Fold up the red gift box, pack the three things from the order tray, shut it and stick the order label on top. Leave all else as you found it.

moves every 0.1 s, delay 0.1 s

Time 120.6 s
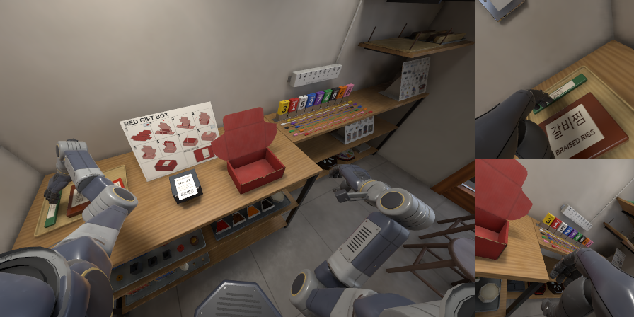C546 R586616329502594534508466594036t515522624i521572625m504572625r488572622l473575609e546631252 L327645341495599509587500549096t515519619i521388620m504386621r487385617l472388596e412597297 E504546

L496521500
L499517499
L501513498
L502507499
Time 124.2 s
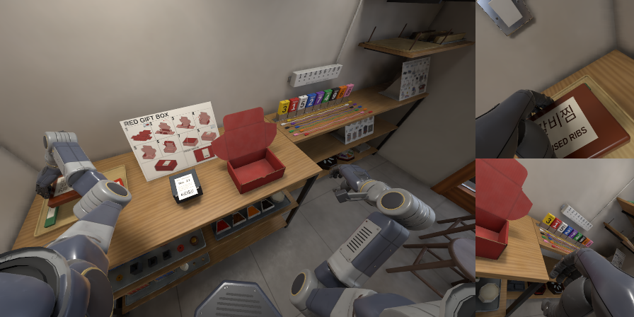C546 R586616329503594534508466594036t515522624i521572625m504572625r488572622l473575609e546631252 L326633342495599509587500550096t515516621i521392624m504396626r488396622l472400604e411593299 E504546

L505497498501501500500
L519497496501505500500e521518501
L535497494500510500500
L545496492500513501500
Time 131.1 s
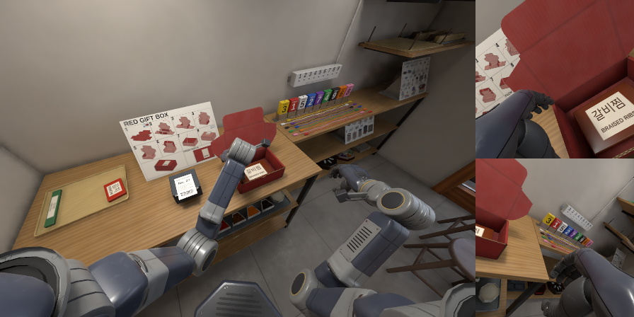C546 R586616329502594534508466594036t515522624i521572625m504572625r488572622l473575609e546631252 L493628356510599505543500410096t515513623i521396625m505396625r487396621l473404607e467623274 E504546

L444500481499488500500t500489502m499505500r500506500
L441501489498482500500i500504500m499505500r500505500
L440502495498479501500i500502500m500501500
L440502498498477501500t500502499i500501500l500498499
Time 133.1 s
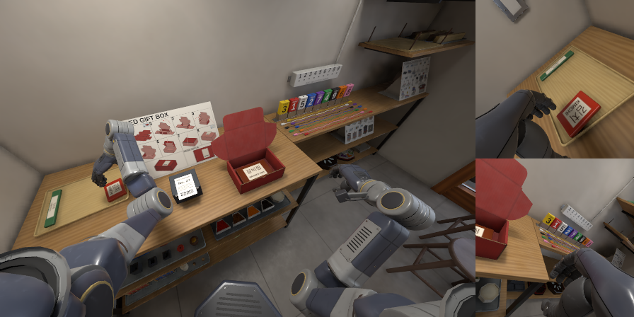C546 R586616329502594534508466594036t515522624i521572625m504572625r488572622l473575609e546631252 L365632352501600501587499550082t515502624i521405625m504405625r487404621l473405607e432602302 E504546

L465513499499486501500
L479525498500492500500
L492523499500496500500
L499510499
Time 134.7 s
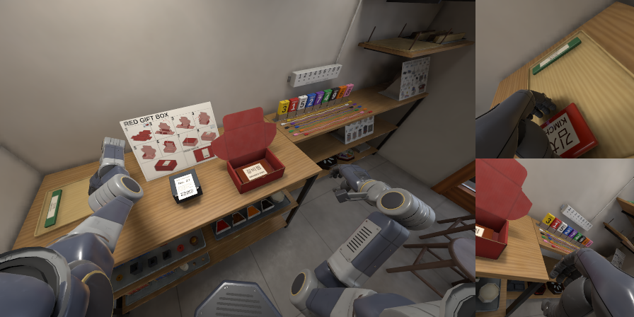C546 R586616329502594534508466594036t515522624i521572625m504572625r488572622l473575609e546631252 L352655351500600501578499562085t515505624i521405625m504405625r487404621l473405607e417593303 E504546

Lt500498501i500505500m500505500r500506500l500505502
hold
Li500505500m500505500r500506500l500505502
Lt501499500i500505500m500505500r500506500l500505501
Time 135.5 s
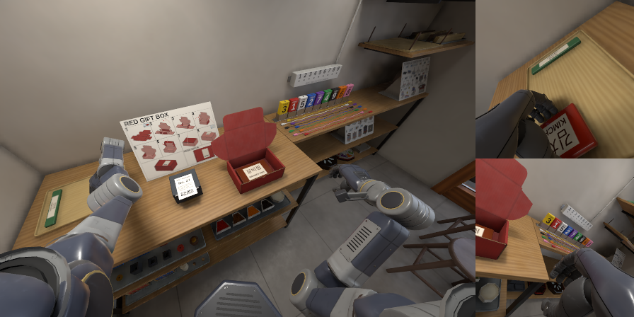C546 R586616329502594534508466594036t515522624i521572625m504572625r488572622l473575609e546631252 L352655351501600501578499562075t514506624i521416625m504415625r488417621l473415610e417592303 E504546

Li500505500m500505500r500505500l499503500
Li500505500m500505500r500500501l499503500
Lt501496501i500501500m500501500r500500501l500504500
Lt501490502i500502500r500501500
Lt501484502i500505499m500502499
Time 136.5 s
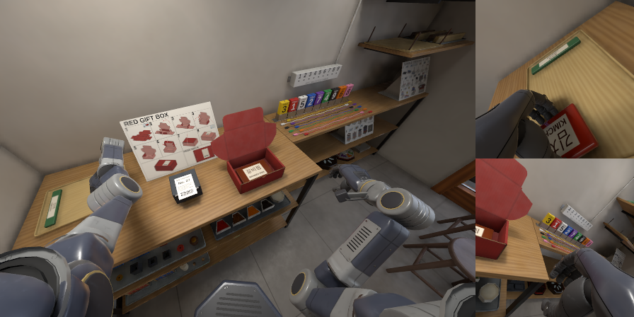C546 R586616329502594534508466594036t515522624i521572625m504572625r488572622l473575609e546631252 L352655351501600501578498562071t514504624i521419625m504419625r487419621l473421610e418593303 E504546

L501478498t500483502i499508500
L501464499
L501457498
L501456498t498484501m500505499e506491507
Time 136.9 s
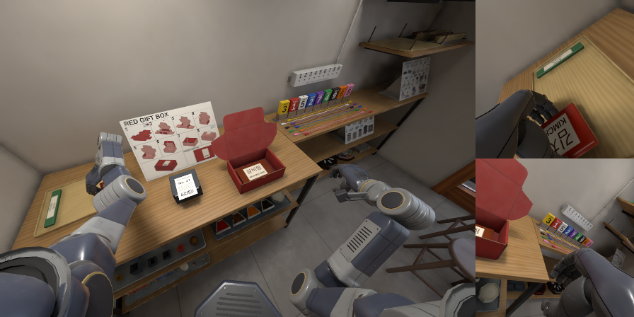C546 R586616329503594534508466594036t515522624i521572625m504572625r488572622l473575609e546631252 L352645350500600500578500562070t515503625i521418625m504418625r487419621l473421610e421594303 E504546

L501466499
L501484499
L501496499
hold
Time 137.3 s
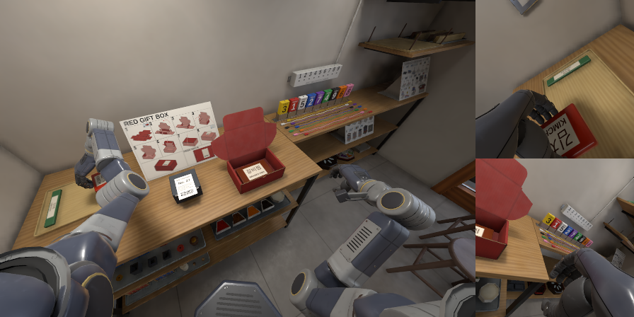C546 R586616329502594534508466594036t515522624i521572625m504572625r488572622l473575609e546631252 L352634350500600500578500562070t514504624i521418626m504418625r487419621l473421610e422591305 E504546

hold
hold
L519498498501508500500
L538497498501516500500
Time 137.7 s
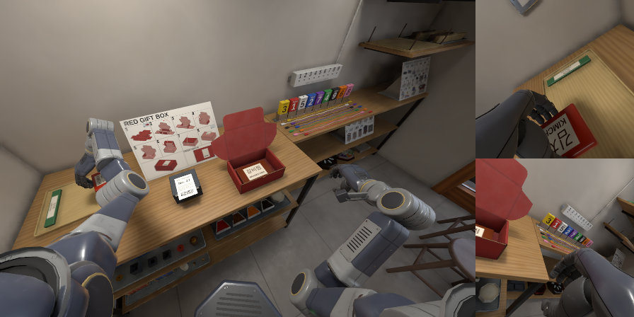C546 R586616329503594534508466594036t515522624i521572625m504572625r488572622l473575609e546631252 L355633350501600500581499559070t514504624i521418626m504418625r487419621l473421610e425595304 E504546

L549498497500520500500
L554497497499522500500
L558497497500524500500
L559497498500525500500
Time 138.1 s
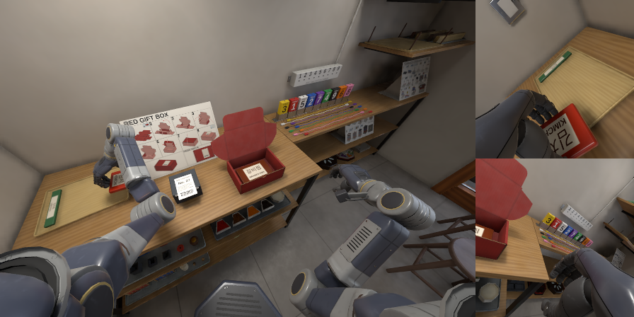C546 R586616329502594534508466594036t515522624i521572625m504572625r488572622l473575609e546631252 L378633349500600500596500529070t514504624i521418626m504418625r487419621l473421610e442612295 E504546

L559497498500525500500
L559497498500525500500
L560497497500525500500
L560497498500525499500t498485501i500508499
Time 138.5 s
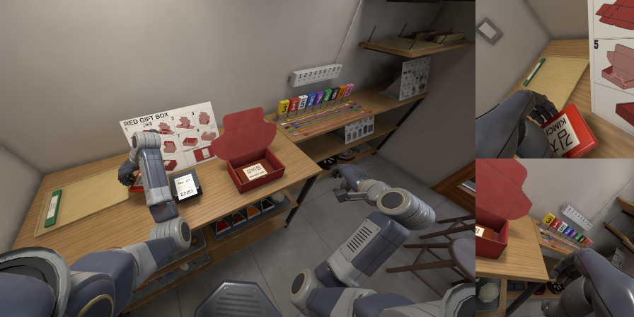C546 R586616329502594534508466594036t515522624i521572625m504572625r488572622l473575609e546631252 L404632348499600500600501491070t514504624i521418626m504418625r487419621l473421610e452622282 E504546

L559498498500525499500
L559498498500525499500
L559498498499525499500
L558498498499525500500
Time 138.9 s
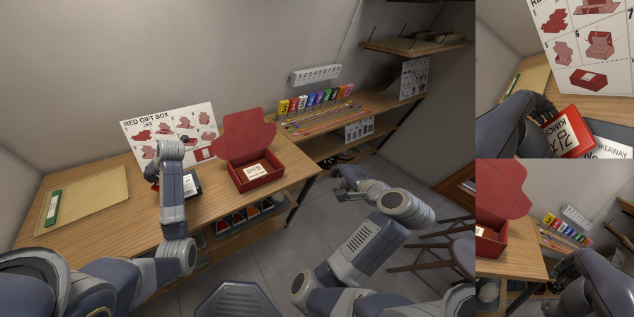C546 R586616329502594534508466594036t515522624i521572625m504572625r488572622l473575609e546631252 L430631348500600500589500454070t512504624i521419625m504418625r487419621l473421610e456627272 E504546

L558498498500525500500
L559497498500525499500
L559497498500525499500t501484502r500502500
L559497500500524499500
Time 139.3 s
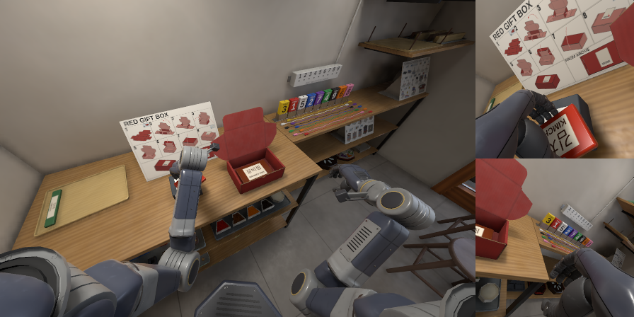C546 R586616329502594534508466594036t515522624i521572625m504572625r488572622l473575609e546631252 L456630347500600500565500424070t512504624i521419625m504418625r487419621l473421610e458628267 E504546

L558498504500521499500
L555499510500516499500
L552499516500511500500
L550500522500506500500
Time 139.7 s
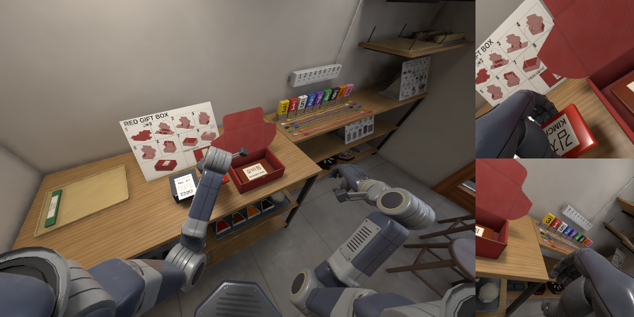C546 R586616329502594534508466594036t515522624i521572625m504572625r488572622l473575609e546631252 L480630351500600500544500410070t513504624i521419625m504418625r487419621l473421610e464626271 E504546

L547500526501503499500
L545500528
L545500529
L545500529
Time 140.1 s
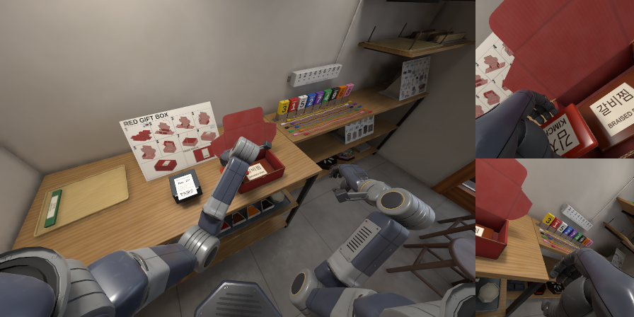C546 R586616329502594534508466594036t515522624i521572625m504572625r488572622l473575609e545631252 L501631363500600500542500409070t513504624i521419625m504418625r487419621l473421610e474617281 E504546

L543501528
L539505526
L532512521
L520522513
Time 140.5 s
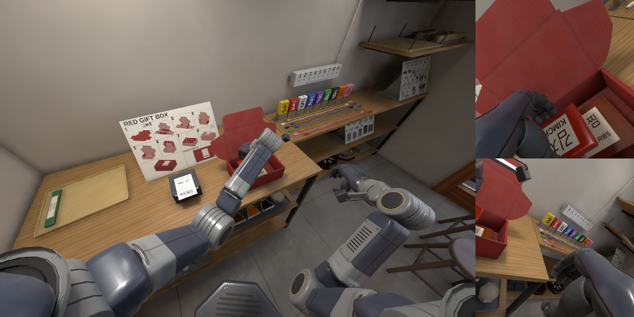C546 R586616329502594534508466594036t515522624i521572625m504572625r488572622l473575609e545631252 L519634374500600500541500409070t513504624i521419625m504418625r487419621l473421610e483604289 E504546

L508529506
L501530502
L498526500
L498520499
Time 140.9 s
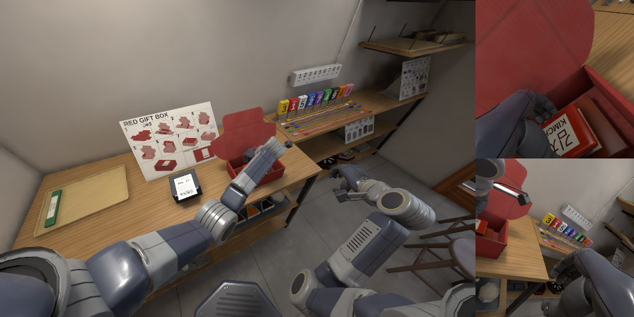C546 R586616329502594534508466594036t515522624i521572625m504572625r488572622l473575609e545631252 L521648376500600500542500409070t513504624i521419625m504418625r487419621l473421610e483604289 E504546

L499513499t500491501i500505500m500503500r500501500
L499505499500500500500t500499500i500501500m500501500r500501500
Lt500501500i500499500m500499500r500499500l500499500
Lt500502500i500497500m500497500r500497500l500497500
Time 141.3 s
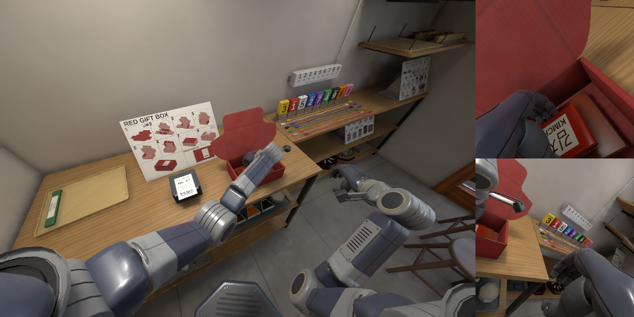C546 R586616329502594534508466594036t515522624i521572625m504572625r488572622l473575609e545631252 L521650376500600500542500409073t513506624i521418625m504418625r487418622l473421610e483604289 E504546

Lt500503500i500496500m500496500r500496500l500496500
Lt501505499i500492500m500492500r500492500l500492500
Lt501503500i500488500m500488500r500487500l500488498
Lt501500500i500490500l500489497
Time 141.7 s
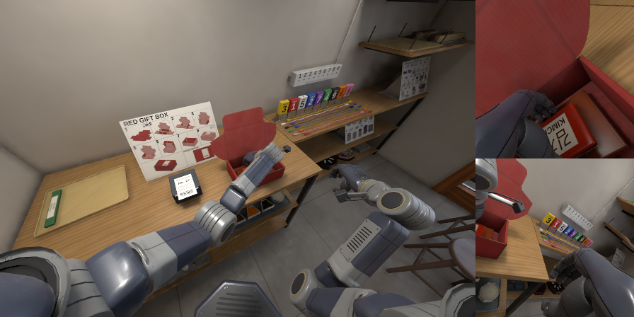C546 R586616329502594534508466594036t515522624i521572625m504572625r488572622l473575609e545631252 L521650376500600500542500409086t514510623i521409625m503409625r487409622l473411609e483604289 E504546

Lt501496501l500491497
Lt501494501
Lt501494501
hold
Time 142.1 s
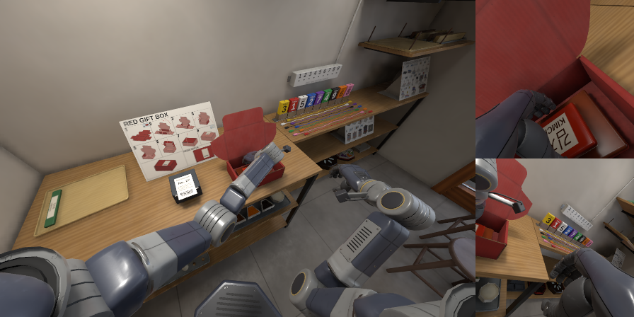C546 R586616329502594534508466594036t515522624i521572625m504572625r488572622l473575609e545631252 L521650376500600500542500409086t515505625i521404625m503404625r487403622l473403606e483604289 E504546

Lt500498500
hold
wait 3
L497500499
hold
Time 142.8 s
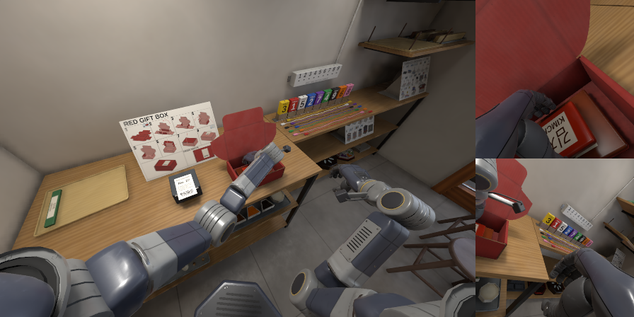C546 R586616329502594534508466594036t515522624i521572625m504572625r488572622l473575609e545631252 L521650376500600500542500409085t515503625i521404625m503404625r487403622l473403606e483604289 E504546

hold
hold
hold
L498498499
L498490499
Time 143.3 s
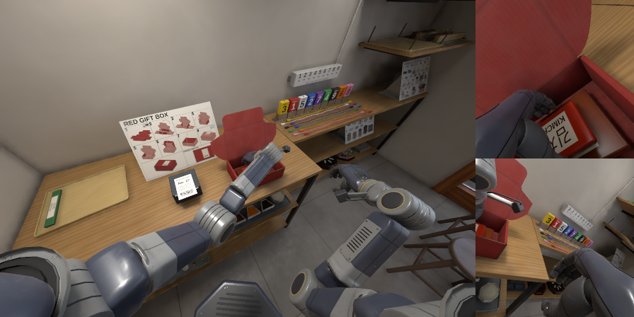C546 R586616329502594534508466594036t515522624i521572625m504572625r488572622l473575609e545631252 L521650376500600500542500409085t515503625i521404625m503404625r487403622l473403606e483605289 E504546

L499480499
L500469498
L498463496t500496500i500504500m501504500r500504500
L487464488t500489500i500512500m501512500r500512500l500507503
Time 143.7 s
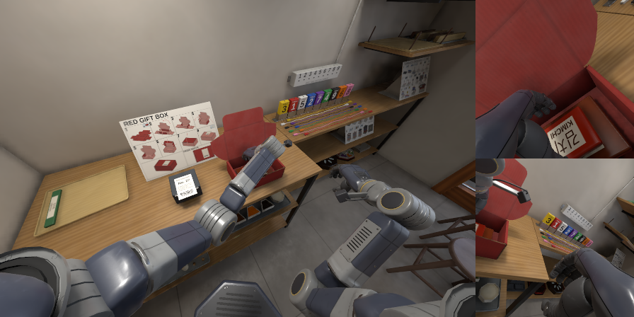C546 R586616329502594534508466594036t515522624i521572625m504572625r488572622l473575609e545631252 L521638375500600500542500409083t515502625i521404625m504404625r487404622l473403606e483603289 E504546

L473471479t500489500i500512500m500512500r500512500
L460482472t500490500i500511500m500512500r500512500l500508503
L453490468t500490500i500510500m500510500r500510500l500511501
L450495466t500491500i500505500m500505500r500505500l500512500
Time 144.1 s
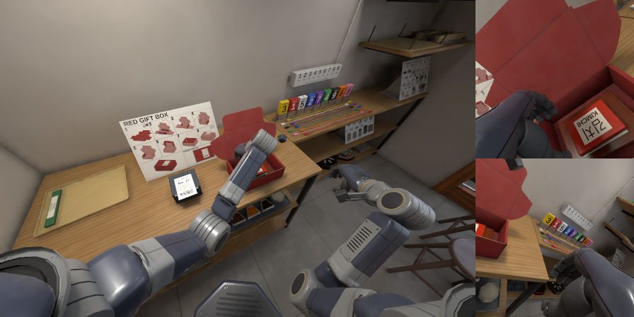C546 R586616329502594534508466594036t515522624i521572625m504572625r488572622l473575609e545631252 L506629365501600501542501409055t515489625i521419625m504420625r487419622l473413610e476614283 E504546

L450496467499499500500t500497500i500505500m500504500r500504500l500504500
L448497471499496500500t500497500i500502500l500503500
L446498476500493501500t500499500i500502500
L443500482500489501500t500493499i500504499m500503499
